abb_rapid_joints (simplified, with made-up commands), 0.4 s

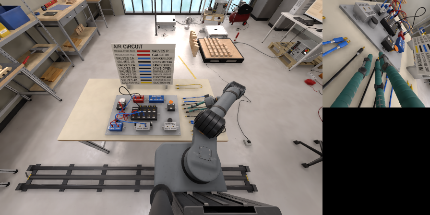R joints 16 27 87 65 -113 -97 139, 513 -85 40, -2 86 -50, -2 50 86, 24. Torso joints 853. Base. Head 0 57. Camera 9 168 841, 54 0 -84, 0 -100 0
MoveAbsJ [16.4,27.4,87.1,65.1,-112.5,-97.1,138.8], v10, fine, tool0;
g_MoveTo 24.3;
Set_torso [852.7];
Set_base [0.0,0.0,0.0];
Set_head [-0.1,57.2];

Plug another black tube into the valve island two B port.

MoveAbsJ [17.7,26.5,91.6,62.2,-112.8,-95.4,137.1], v80, fine, tool0;
Set_base [-0.1,0.2,0.0];
